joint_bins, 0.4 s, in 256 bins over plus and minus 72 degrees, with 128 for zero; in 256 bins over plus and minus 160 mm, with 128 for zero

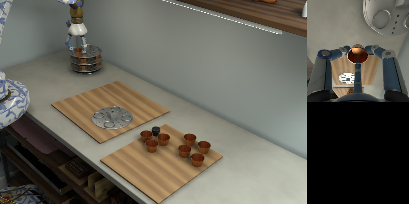R joints -32 36 -37 89 23 63 24, 560 65 178, -1 0 -100, 83 -56 0, 42, tips 0 -29 146, 25 14 146, -26 15 146. Torso joints 573. Base. Camera -447 -1431 917, 63 60 -50, 70 -71 4

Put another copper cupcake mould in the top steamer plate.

123 145 131 97 132 142 145 49 128 128 128 128 128 128 128 128 128 128 128 128 128
